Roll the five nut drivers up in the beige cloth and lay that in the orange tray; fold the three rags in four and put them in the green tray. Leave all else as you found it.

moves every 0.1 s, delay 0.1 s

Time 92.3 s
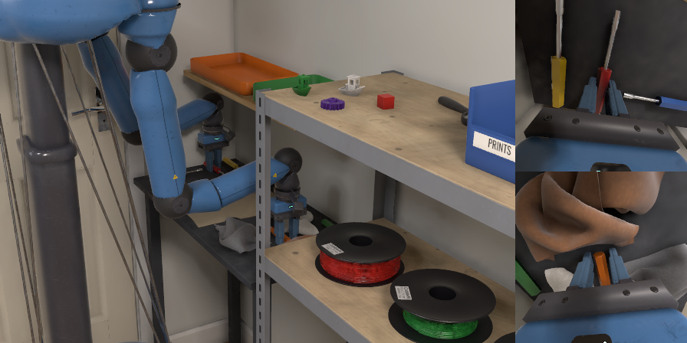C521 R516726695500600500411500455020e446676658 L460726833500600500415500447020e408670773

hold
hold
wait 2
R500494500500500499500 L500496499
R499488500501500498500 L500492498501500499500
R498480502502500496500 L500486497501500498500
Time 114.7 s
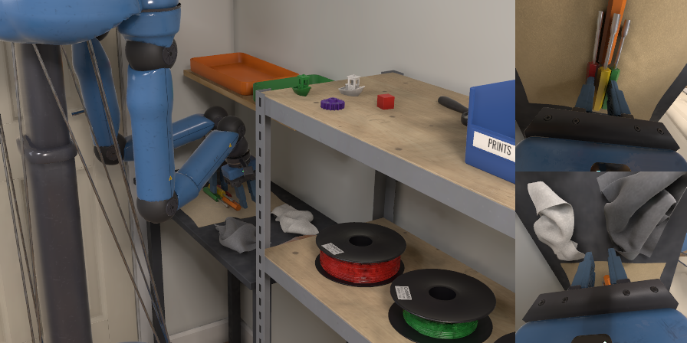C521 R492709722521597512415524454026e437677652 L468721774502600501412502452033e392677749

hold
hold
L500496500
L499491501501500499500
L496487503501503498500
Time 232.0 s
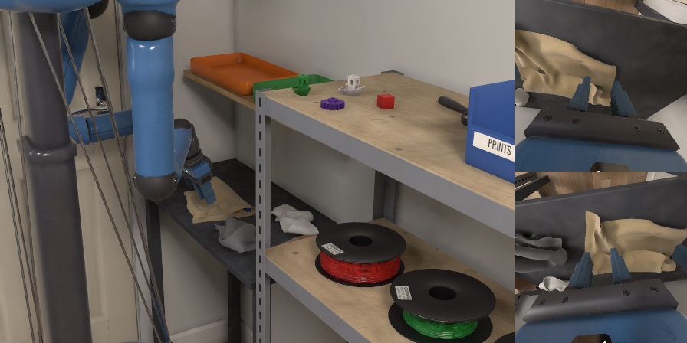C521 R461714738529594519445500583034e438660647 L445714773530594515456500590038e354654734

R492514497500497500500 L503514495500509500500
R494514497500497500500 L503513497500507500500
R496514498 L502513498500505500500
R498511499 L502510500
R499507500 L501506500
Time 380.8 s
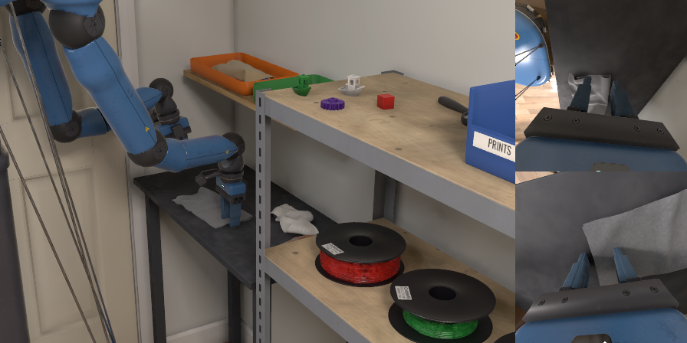C521 R477726729497600504452495588045e431647667 L440701787525597499584479549036e363656738

hold
R500500500
R500501500
R500501500
hold
R500502500
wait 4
R500501500500500500497
hold
R499501501
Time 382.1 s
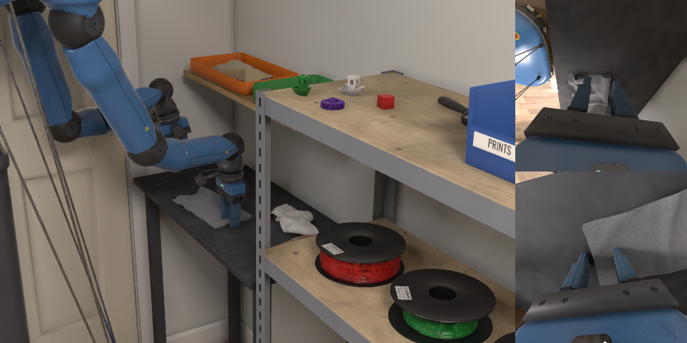C521 R477726729498600504452496588043e431646667 L439701787525597499584479549036e363656738

R499501502501500501497
R498501503
R498501503500500500497
R498501503500500500500
R498501503500500500497
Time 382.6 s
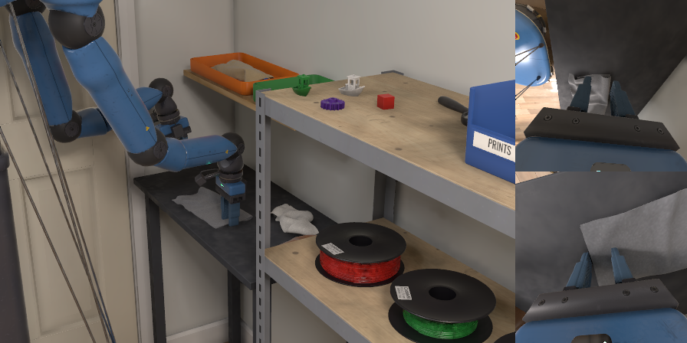C521 R477726730498600504453496588036e431646667 L440701787525597499584479549036e363656738

hold
R499501502501500501497
R499501502
R499502501500500500497
R498502502
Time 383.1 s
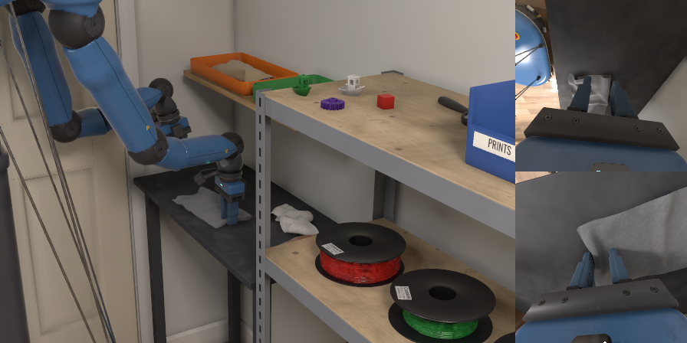C521 R476726731497600504453495588027e431646668 L439701787525597499584479549036e363656738

R498502502500500500497
R498502502
R498501502500500500497
hold
R499502501500500500497
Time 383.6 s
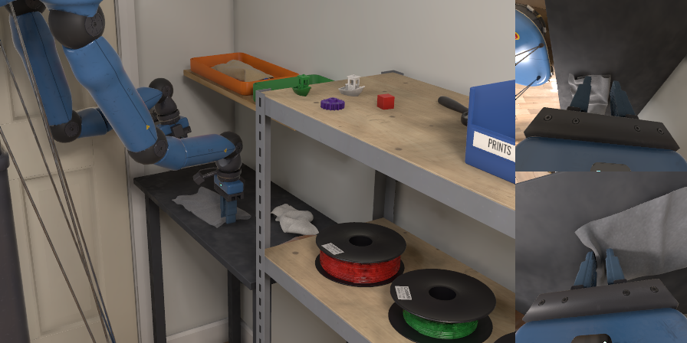C521 R476726732498600504453495588021e431646668 L439701787525597499584479549036e363656738

R499502502
R498502501500500500497
R498502502
R499502501500500500497
R498502501
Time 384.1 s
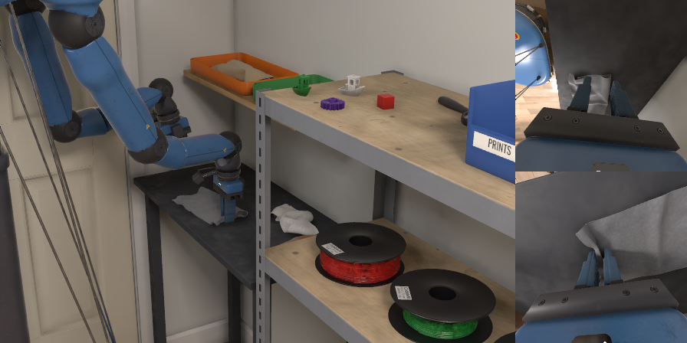C521 R475726733498600505453495588012e431645669 L440701787525597499584479549036e363656738

R498502501500500500497
R498502502
hold
hold
hold
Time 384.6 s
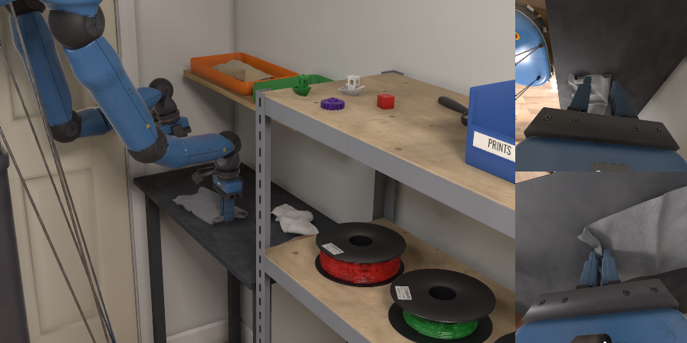C521 R475726734498600505453495588010e431645669 L440701787525597499584479549036e363656738

hold
hold
R499502500500500500496
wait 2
R499503500500500501497
hold
R499502499
hold
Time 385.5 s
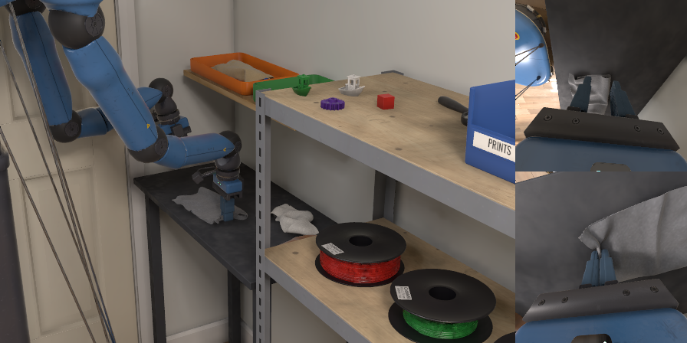C521 R475726734497600505453494588005e431645669 L439701787525597499584479549036e363656738

R499502500499500500497
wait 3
R499503500
hold
hold
R499500500
R499497500500501499500
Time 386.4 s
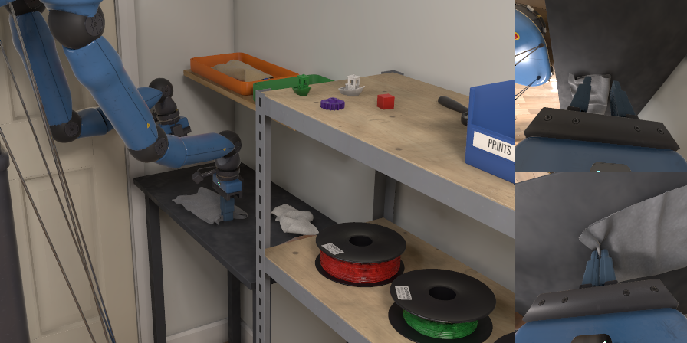C521 R475726734497600504453495588004e431645670 L439701787525597499584479549036e363656738

R499492501499501498500
R498486502499501498500
R497480503500503497500
R496476503501505496500
R495473505502507494500
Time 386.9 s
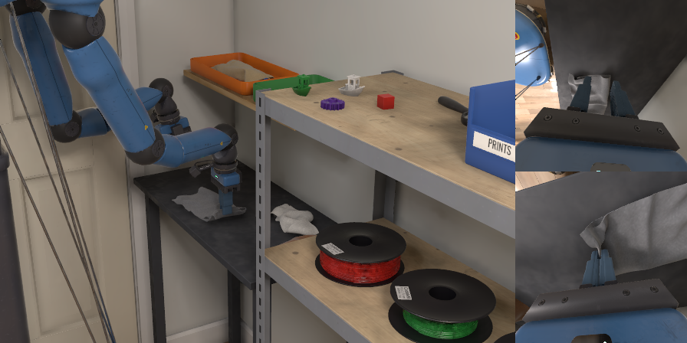C521 R474719735502600504456497590004e427647667 L440701787525597499584479549036e363656738

R493471507504509493500
R493468509505511493500
R492467509506512493500
R491468509507512492500
R491469508508513492500
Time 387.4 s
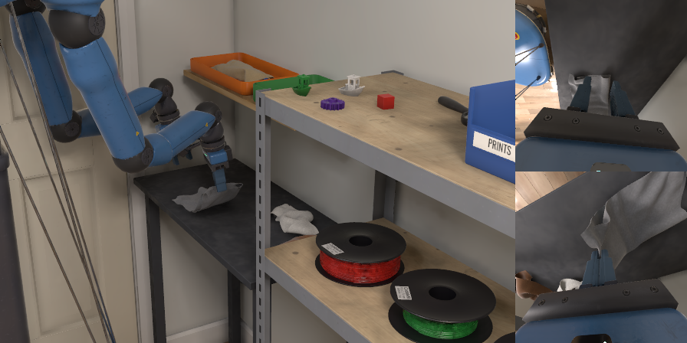C521 R470701739517598511473494596004e420651663 L440701787525597499584479549036e363656738

R492472506509513494500
R494475505509513495500
R495480502509514496500
R495483501510514497500
R496484500510513497500
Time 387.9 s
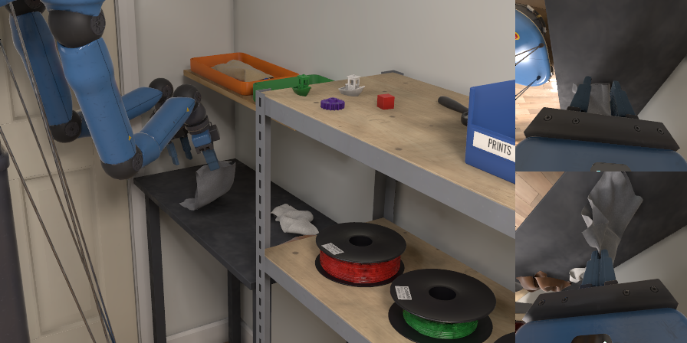C521 R466687742532592522497478598004e415653658 L440701787525597499584479549036e363656738

R496484500510513497500
R495484500510514498500
R496484500510514498500
R496483500511514497500
R496484499511514497500
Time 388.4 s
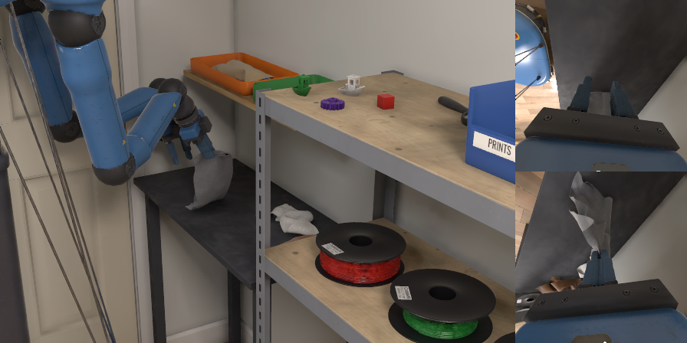C521 R464678742543585529520459589004e411655654 L440701787525597499584479549036e363656738

R495484499510513497500
R496485498510513498500
R496486498511513499500
R496487498511513499500
R496490497511513500500
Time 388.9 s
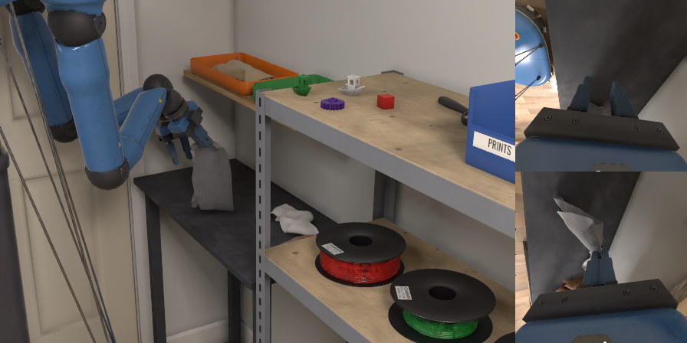C521 R462670741554577534539441571004e409655650 L440701787525597499584479549036e363656738

R496492496512512501500
R495492495512512501500
R496492495512512501500
R497494496511510501500
R497495497509509501500
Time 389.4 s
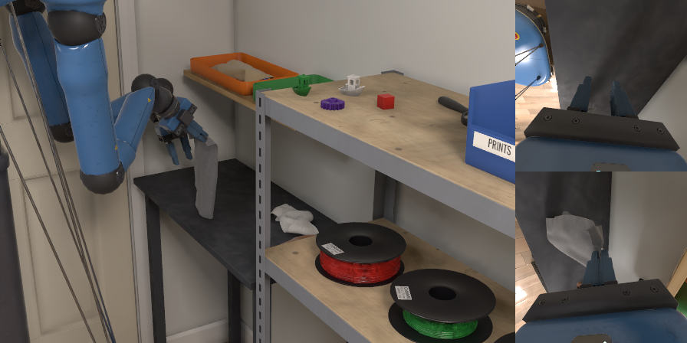C521 R459665739561570537554429545004e407656646 L440701787525597499584479549036e363656738

R498496498507507501500
R498498499504504500500
R499499499
hold
hold
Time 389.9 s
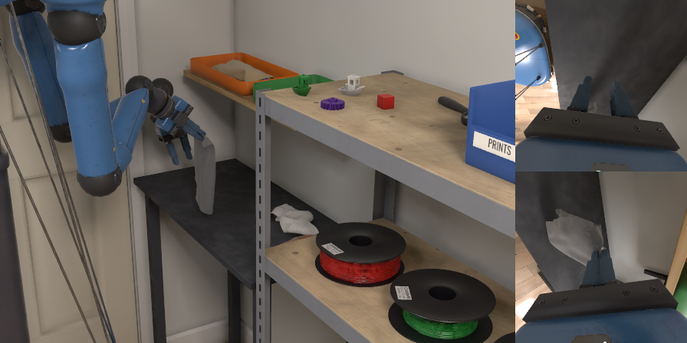C521 R458664738564567537558426534004e406657644 L440701787525597499584479549036e363656738

R500499500501500501500
hold
R500500500500500500500
hold
hold
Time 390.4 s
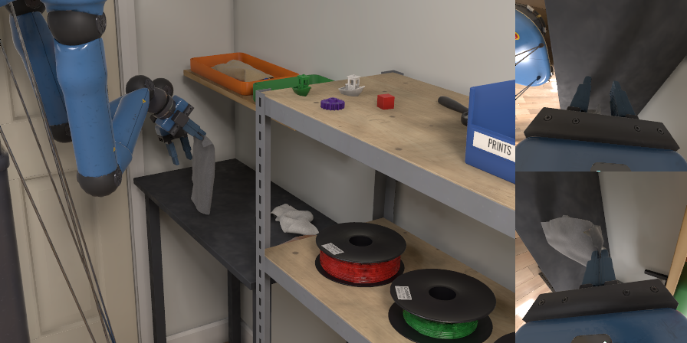C521 R458664738564567538558426534004e406657644 L440701787525597499584479549036e363656738

hold
hold
hold
hold
hold
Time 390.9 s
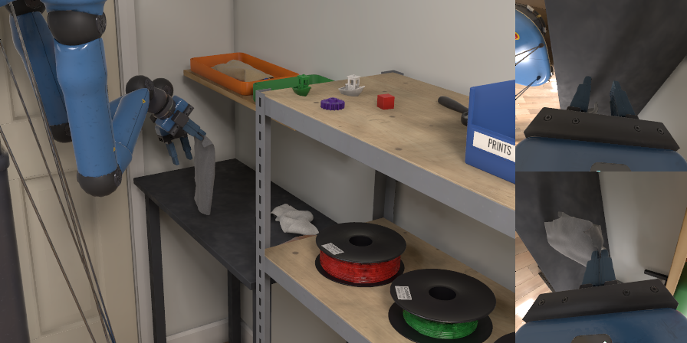C521 R458664738564567538558426534004e406657644 L440701787525597499584479549036e363656738

hold
hold
hold
hold
hold
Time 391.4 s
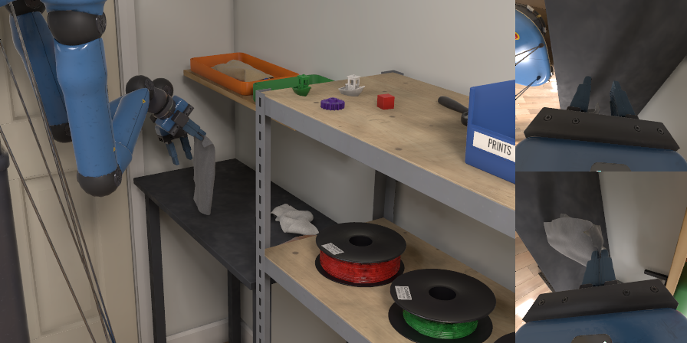C521 R458664738564567538558426534004e406657644 L440701787525597499584479549036e363656738

hold
hold
hold
hold
hold
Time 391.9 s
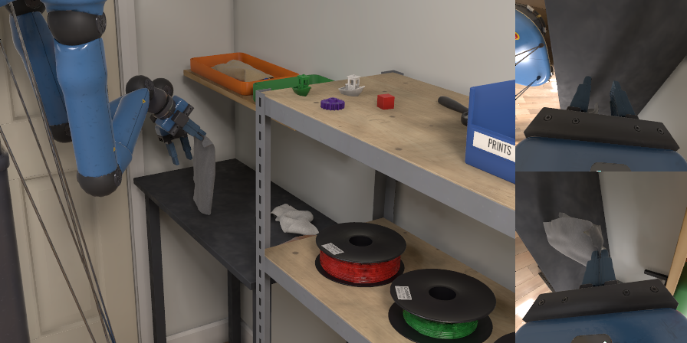C521 R458664738564567538558426534004e406657644 L440701787525597499584479549036e363656738

hold
hold
hold
hold
hold
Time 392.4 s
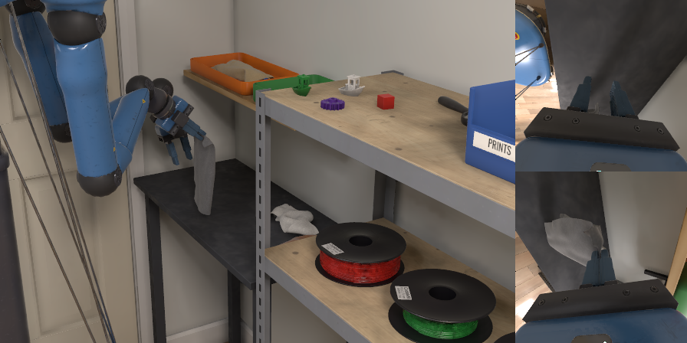C521 R458664738564567538558426534004e406657644 L440701787525597499584479549036e363656738

hold
hold
hold
hold
hold
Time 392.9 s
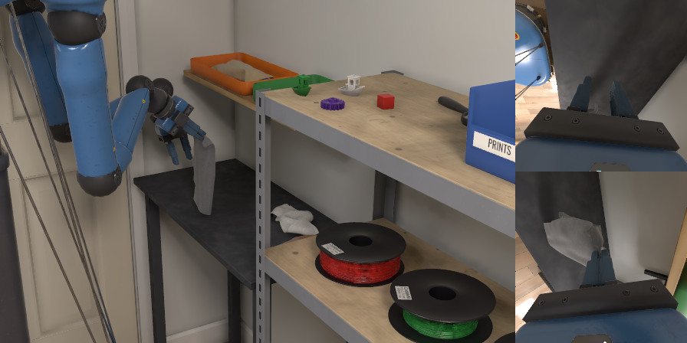C521 R458664738564567538558426534004e406657644 L440701787525597499584479549036e363656738

hold
hold
hold
R500502500
R502505501
R504509502
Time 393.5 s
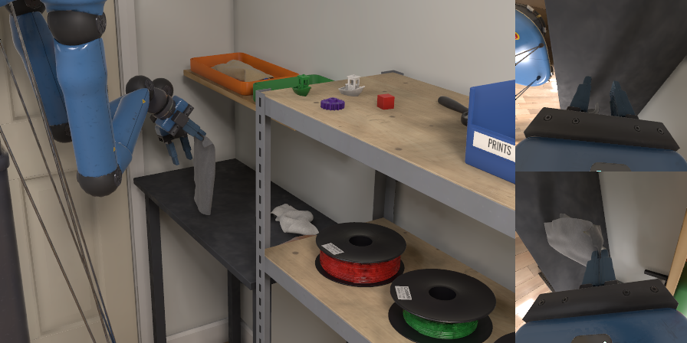C521 R458665738564567538558426534004e406657644 L440701787525597499584479549036e363656738

R506512503
R509513505
R512514507
R514514509
R515514509
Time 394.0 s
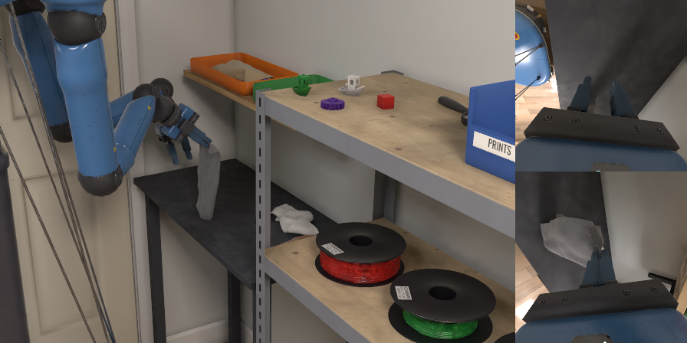C521 R464672741564567538558426534004e407656646 L440701787525597499584479549036e363656738

R516513509
R516513509
R515513509
R515513509
R515513509
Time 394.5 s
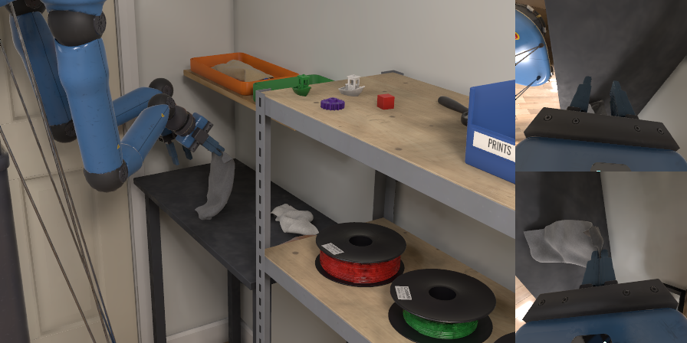C521 R473680746564567538558426534004e410655651 L440701787525597499584479549036e363656738

R515514509
R515513509
R514513509
R515513509
R515514508
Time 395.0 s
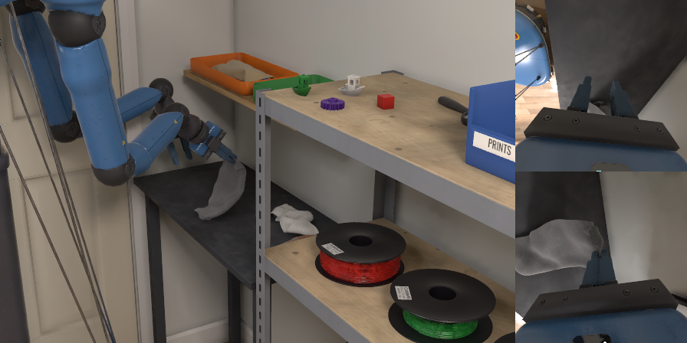C521 R481688752564567538558426534004e414654656 L440701787525597499584479549036e363656738

R515513509
R515513509
R515513509
R515513508
R513511507
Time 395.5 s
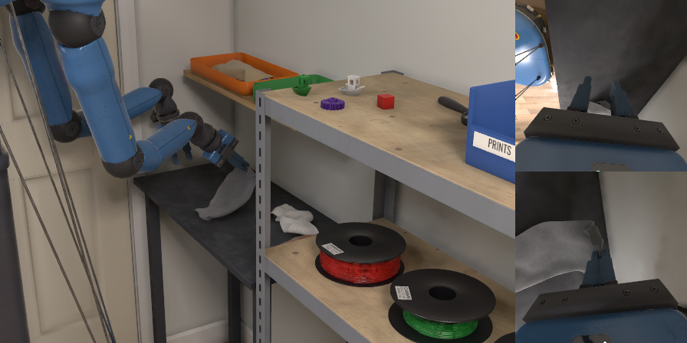C521 R490695757564567538558426534004e418651663 L440701787525597499584479549036e363656738

R511509507
R507507505
R504503502
R502501500
hold
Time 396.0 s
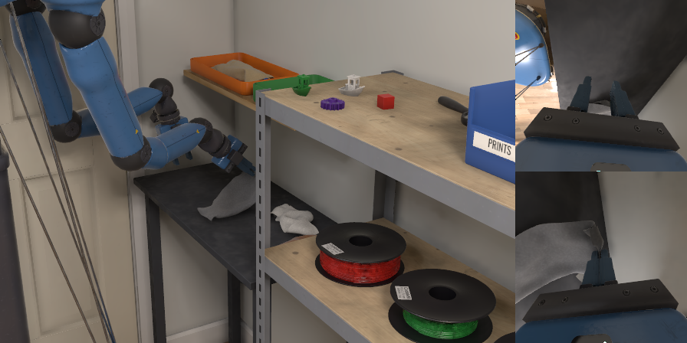C521 R494699759564567538558426534004e421649667 L440701787525597499584479549036e363656738

hold
R503500502
R507501505501500499500
R512502508
R516503510501500498500
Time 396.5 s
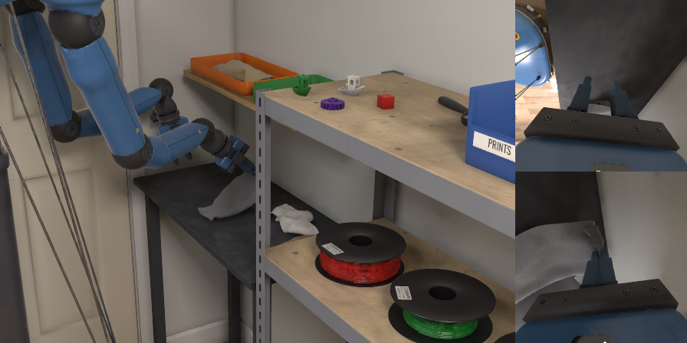C521 R497700761564566538557425533004e423648669 L440701787525597499584479549036e363656738

R518503512501500498500
R519504512501500498500
R519503512502500498500
R517502511502500498500
R512502508
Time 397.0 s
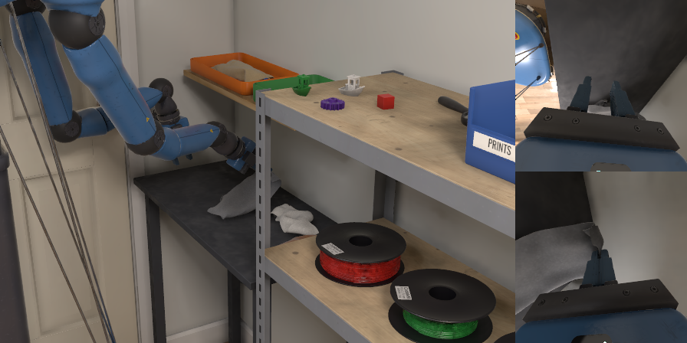C521 R507702767567563540554422531004e430640679 L440701787525597499584479549036e363656738

R508501505
hold
R501499501
hold
hold
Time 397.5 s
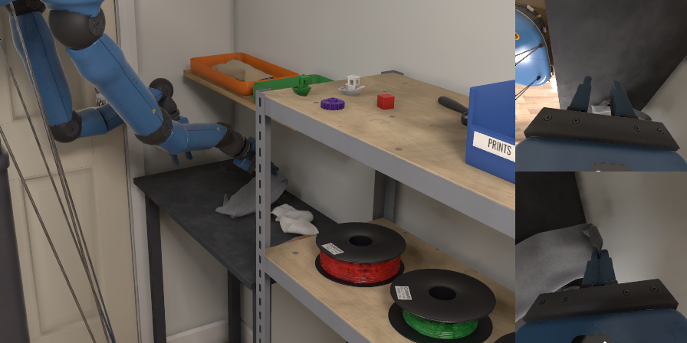C521 R510702770567562540554422531004e433638682 L440701787525597499584479549036e363656738

hold
L504501499500500500504
L509503497499500500500
L515507494498500500500
L520510492498501500500
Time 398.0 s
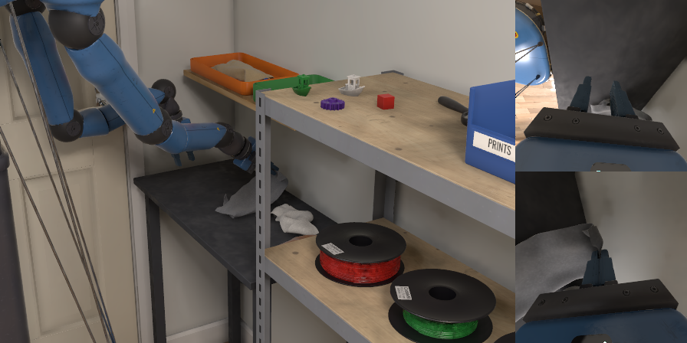C521 R510702770567562540554422531004e433638682 L443703785525597497584480550038e366655739

L525511491498501500500
L527512490497500500500
L526511490497500500500
L523509491497500499500
L517507494
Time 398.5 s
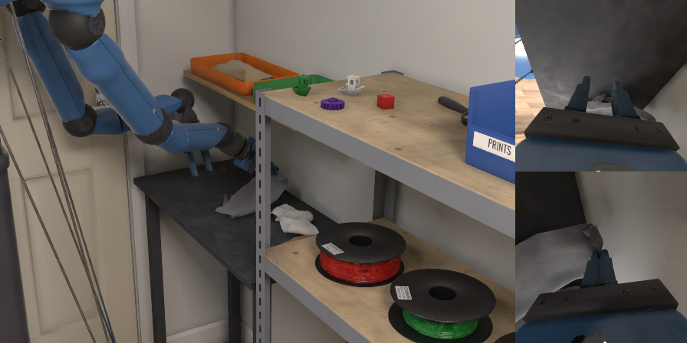C521 R510703770567562540554422531004e433638682 L457709780525597492585482550040e375652742

L510504496
L504501498500501500500
hold
hold
L499500499501501499486
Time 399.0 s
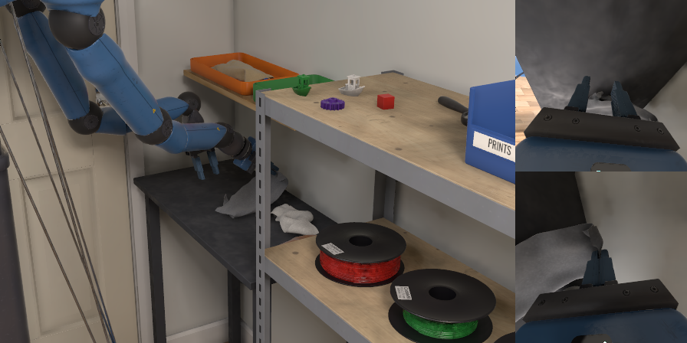C521 R510702770567562540554422531004e433638682 L460710779525596491585483549040e377651743

L498500498504503498500
L497499497507507497500
L497498496509509496500
L495499494511510495500
L495499494512511494500
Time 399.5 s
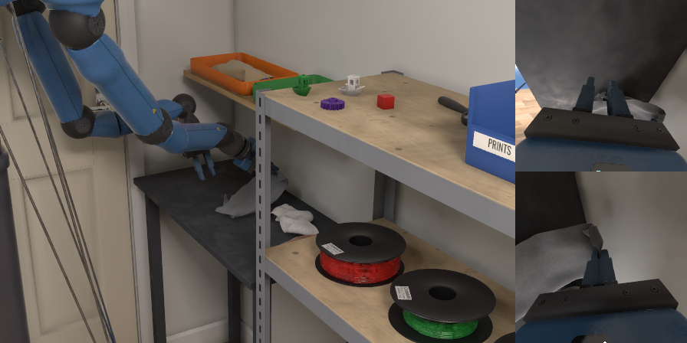C521 R510702770567562540554422531004e433638682 L458710777531595501589471534026e370654738

L496499495512512494500
L496499495512512495500
L496499494512511495500
L496499494511511494500
L497499494511511495500
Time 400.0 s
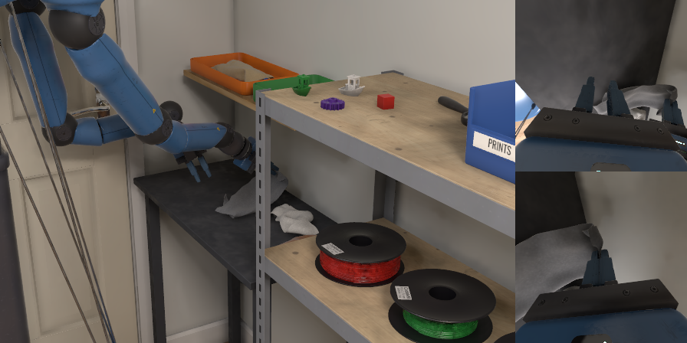C521 R510702770567562540554422531004e433638682 L456710774542590514590457506026e359657731

L498499494512512496500
L499499494513512498500
L501500493512511499500
L503500493512511500500
L502500494513511501500
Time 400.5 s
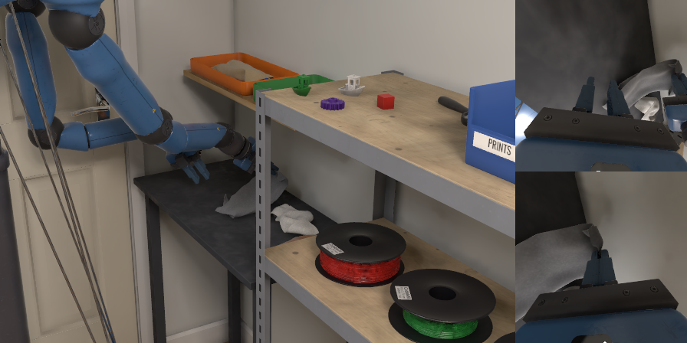C521 R510702770567562540554422531004e433638682 L456709770550584524586456475026e352657728

L503500494513512500500
L503500494513512500500
L502500493513511501500
L502500493512511501500
L503500493512512500500
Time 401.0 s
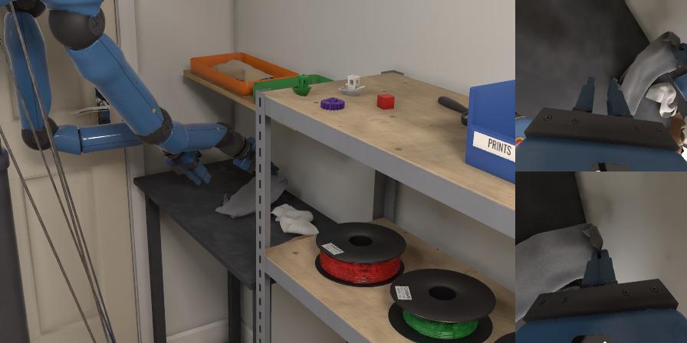C521 R510702770567562540554422531004e433638682 L458710767555577532578467447026e349657726

L503500493513512500500
L503499493513511500500
L504499493512511500500
L506501494512511501500
L508502496511510501500
